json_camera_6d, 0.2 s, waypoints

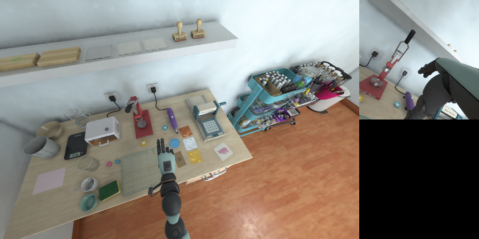R -91 164 624, -17 -24 96, -11 -96 -26, 96, tips 15 -12 123, 26 105 124, 5 106 125, -11 40 67, -27 37 60. Base. Head -17 57. Camera 1508, 0 -54 -84
{"arm": {"position": [-0.091, 0.164, 0.624], "rotation": [-0.981, 0.144, -0.133, -0.106, -0.960, -0.258], "gripper": 0.096, "thumb": [0.015, -0.012, 0.123], "index": [0.026, 0.105, 0.124], "middle": [0.005, 0.106, 0.125], "ring": [-0.011, 0.040, 0.067], "little": [-0.027, 0.037, 0.060]}, "base": [0.000, 0.000, 0.000], "head": [-0.300, 1.001]}

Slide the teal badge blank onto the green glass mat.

{"arm": {"position": [-0.098, 0.131, 0.672], "rotation": [-0.998, -0.024, -0.057, 0.026, -0.999, -0.038], "gripper": 0.096, "thumb": [0.015, -0.012, 0.123], "index": [0.026, 0.105, 0.124], "middle": [0.005, 0.106, 0.125], "ring": [-0.011, 0.040, 0.066], "little": [-0.027, 0.037, 0.060]}, "base": [0.000, 0.000, 0.000], "head": [-0.299, 1.001]}
